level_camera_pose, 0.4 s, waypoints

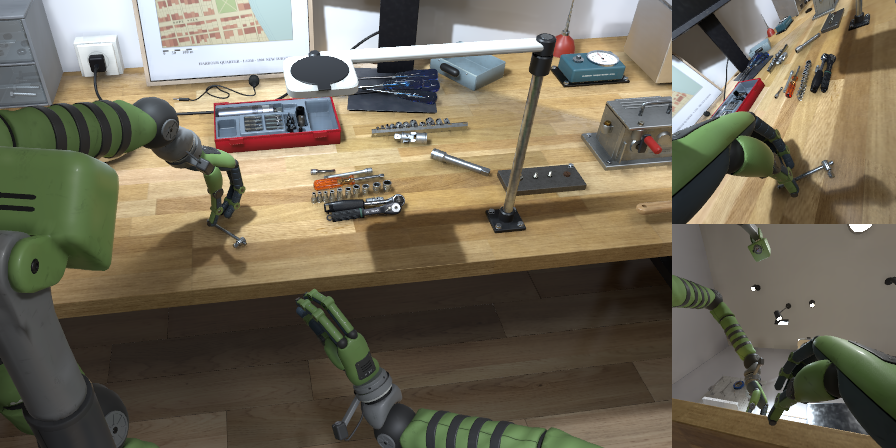R -48 838 740, -68 -22 70, 10 -97 -21, 26, tips 15 21 147, 23 62 144, 6 61 143. L -210 788 921, -5 100 -7, -60 -8 -80, 17, tips 15 -25 147, 23 -57 143, 6 -57 143. Camera 1628, 0 66 75, 100 0 0
R488709435432478570510403479026t500500500i500500500m500500500 L448697480495600493440492420017t500500500i500500500m500500500

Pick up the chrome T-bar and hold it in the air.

L447701481494600494435492424012t500497500i500502500
